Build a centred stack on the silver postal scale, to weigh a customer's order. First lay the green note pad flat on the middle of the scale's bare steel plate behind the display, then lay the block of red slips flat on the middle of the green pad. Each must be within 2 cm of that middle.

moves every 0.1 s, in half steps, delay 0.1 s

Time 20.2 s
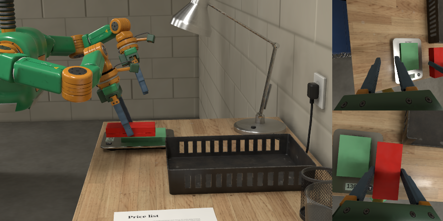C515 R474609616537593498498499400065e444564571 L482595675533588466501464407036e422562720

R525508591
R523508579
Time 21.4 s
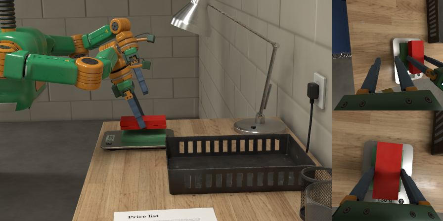C515 R481612638538593499498499400065e446563590 L482595675533588466501463407036e422562720

hold
hold
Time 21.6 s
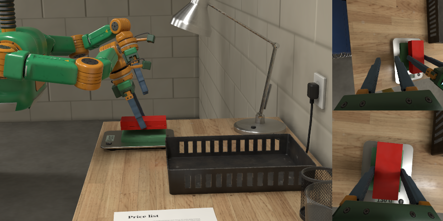C515 R481612638538593499498499400065e446563589 L482595675533588466501463407036e422562720

hold
R498502499
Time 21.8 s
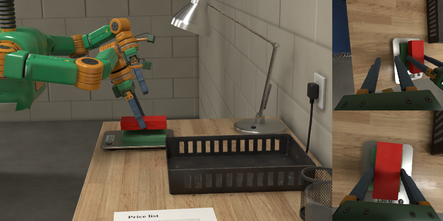C515 R481612638538593499498499400065e446563589 L482595675533588466501464407036e422562720

R498508500
R498516500
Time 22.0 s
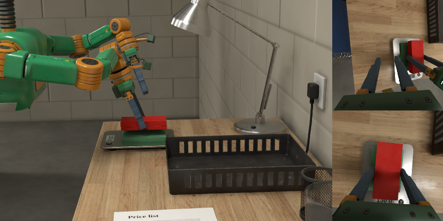C515 R481613638538593499498499400065e445563590 L482595675533588466501464407036e422562720

R498522500
R498520500
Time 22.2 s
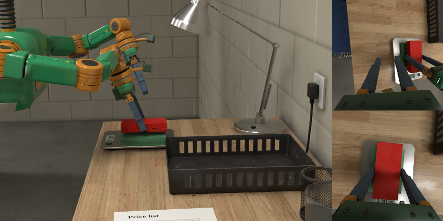C515 R482615638538593498498499400065e445565590 L482595675533588466501464407036e422562720

R498514499
R498508499502500500500
